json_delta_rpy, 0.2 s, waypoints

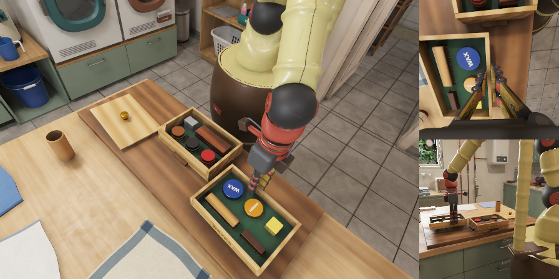R 390 437 969, -1 -1 -100, -98 -19 1, 8. Camera 693 616 1505, -40 -52 -76, -84 53 8

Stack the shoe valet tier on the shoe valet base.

{"arm": {"position": {"x": 0.9, "y": 1.0, "z": 7.2}, "rotation": {"roll": 0.1, "pitch": -0.6, "yaw": 0.1}, "grip": 0.00}}
